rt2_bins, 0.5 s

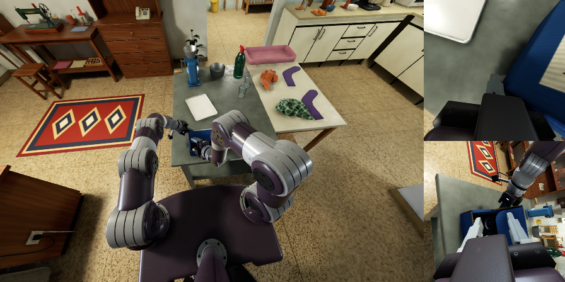R 442 14 150, 73 46 -51, 58 -3 81, 55. L 623 37 44, 23 -53 -82, -92 -38 -1, 0. Base. Camera 11 -11 857, 52 -9 -85, -17 -99 0

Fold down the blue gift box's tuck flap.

0 100 132 169 131 186 129 105 128 128 128 128 128 128 246 128 128 128
